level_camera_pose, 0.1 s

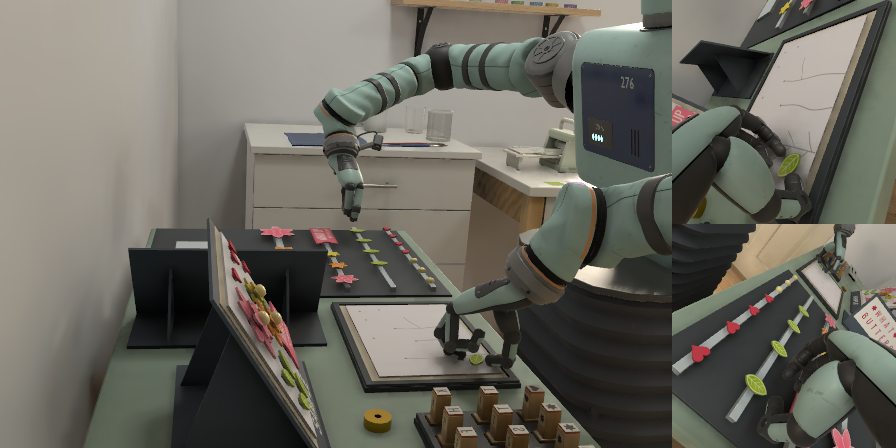R 41 319 1215, 0 100 0, 16 0 -99, 12, tips 14 22 90, 14 57 91, 5 37 62. L 169 346 720, 0 100 0, 93 0 -36, 11, tips 14 -22 90, 15 -55 91, 5 -37 59. Base. Camera 1152, 1 26 97, 100 -5 0
R510580554500600500516500401012t500500500i500500500m500500500 L542586430500600500593500464011t500500500i500500500m500500500 B500500500

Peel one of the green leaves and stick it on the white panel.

Rm500500501 Li499500500
